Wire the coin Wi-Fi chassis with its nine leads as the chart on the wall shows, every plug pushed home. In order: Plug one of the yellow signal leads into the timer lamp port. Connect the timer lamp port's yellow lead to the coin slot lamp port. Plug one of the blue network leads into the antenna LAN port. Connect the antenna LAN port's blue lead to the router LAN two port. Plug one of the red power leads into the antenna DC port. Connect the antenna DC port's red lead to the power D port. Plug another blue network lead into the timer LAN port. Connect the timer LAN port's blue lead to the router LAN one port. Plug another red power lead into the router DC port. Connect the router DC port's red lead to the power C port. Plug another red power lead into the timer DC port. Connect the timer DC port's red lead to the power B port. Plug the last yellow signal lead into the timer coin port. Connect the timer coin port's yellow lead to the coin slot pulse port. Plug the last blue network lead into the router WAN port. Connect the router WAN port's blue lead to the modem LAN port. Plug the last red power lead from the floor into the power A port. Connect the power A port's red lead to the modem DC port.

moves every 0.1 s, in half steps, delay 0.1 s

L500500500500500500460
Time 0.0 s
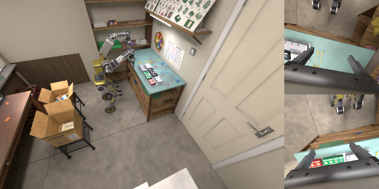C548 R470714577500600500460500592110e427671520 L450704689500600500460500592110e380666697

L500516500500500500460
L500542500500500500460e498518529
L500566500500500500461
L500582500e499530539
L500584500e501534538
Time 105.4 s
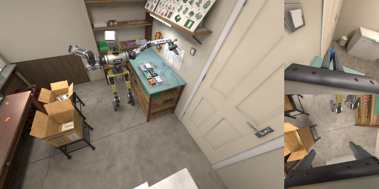C548 R388675472500600500592500539110e331632515 L617669583549545425416500446011e525669646

hold
hold
hold
hold
hold
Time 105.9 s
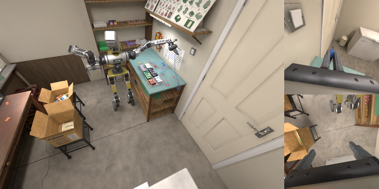C548 R388675472500600500592500539110e331632515 L617669583549545425416500446011e525669646

hold
hold
hold
hold
hold
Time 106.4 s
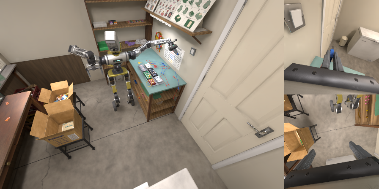C548 R388675472500600500592500539110e331632515 L617669583549545425416500446011e525669646

hold
hold
hold
hold
hold
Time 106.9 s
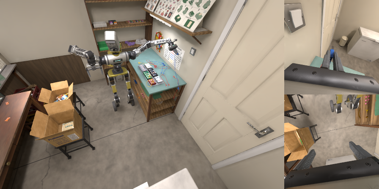C548 R388675472500600500592500539110e331632515 L617669583549545425416500446011e525669646

hold
hold
hold
hold
hold
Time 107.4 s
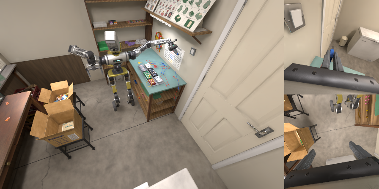C548 R388675472500600500592500539110e331632515 L617669583549545425416500446011e525669646

hold
hold
hold
hold
hold
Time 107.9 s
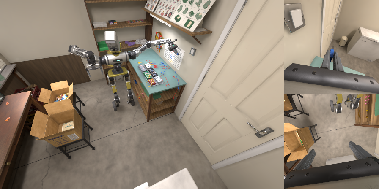C548 R388675472500600500592500539110e331632515 L617669583549545425416500446011e525669646

hold
hold
hold
L501486502495500498500
L500470504490500495500
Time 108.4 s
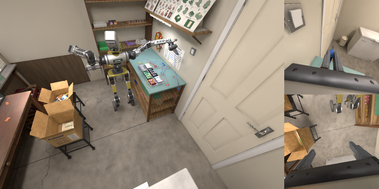C548 R388675472500600500592500539110e331632515 L617669583549545425416500446011e525669646

L498458507486500490500
L499448509481498488500
L500440511477498485500
L500434511477498483500
L500430513475498484500
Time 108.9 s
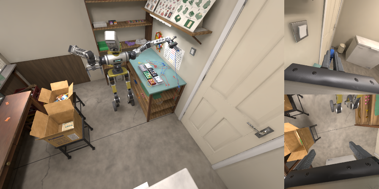C548 R388675472500600500592500539110e331632515 L617657585553528420417500445011e524671648

L500430513474498482500
L499432515474498482500
L496434518477496483500
L495436525477496483500
L495438532477496485500
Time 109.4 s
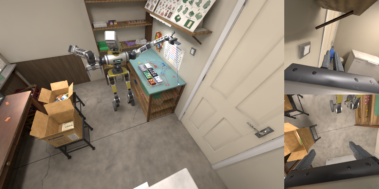C548 R388675472500600500592500539110e331632515 L616638589557500418418500443011e524675648

L493446539480496486500
L491454546482494487500
L488464554486494490500
L485474557490494491500
L486482559493494492500
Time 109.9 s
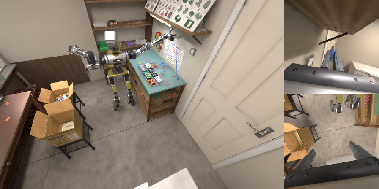C548 R388675472500600500592500539110e331632515 L614624601559478423421500439011e523678650

L486486561494494496500
L486490561495494498500
L486492561497492497500
L487492556497494497500
L487494552497494497500
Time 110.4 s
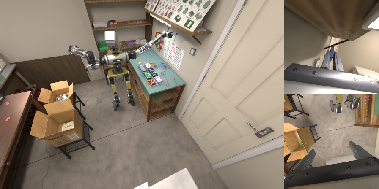C548 R388675472500600500592500539110e331632515 L610620618563471428425500434011e519681654

L490496542497496497500
L493496533497496499500
L495498517
L498498505
hold
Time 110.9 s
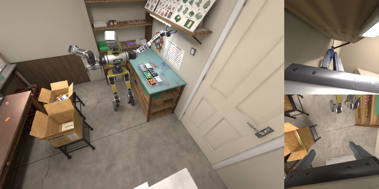C548 R388675472500600500592500539110e331632515 L608619628565468431428500431011e516681656

hold
hold
hold
hold
hold
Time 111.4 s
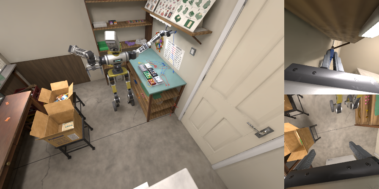C548 R388675472500600500592500539110e331632515 L608619628565468431427500431011e516681656

hold
hold
hold
hold
hold
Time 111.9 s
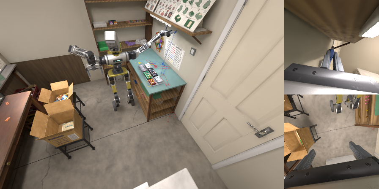C548 R388675472500600500592500539110e331632515 L608619628565468431427500431011e516681656

hold
hold
hold
hold
hold
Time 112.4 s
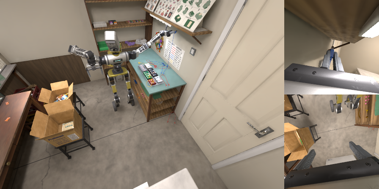C548 R388675472500600500592500539110e331632515 L608619628565468431427500431011e516681656

hold
hold
hold
hold
hold
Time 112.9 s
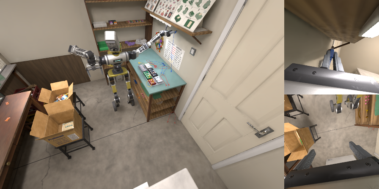C548 R388675472500600500592500539110e331632515 L608619628565468431427500431011e516681656

hold
hold
hold
hold
hold
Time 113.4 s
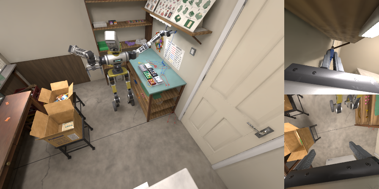C548 R388675472500600500592500539110e331632515 L608619628565468431427500431011e516681656

hold
hold
hold
hold
hold
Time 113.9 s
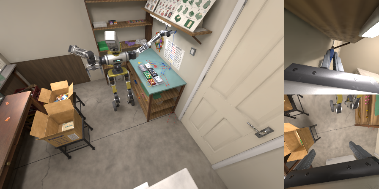C548 R388675472500600500592500539110e331632515 L608619628565468431427500431011e516681656

hold
hold
hold
hold
hold
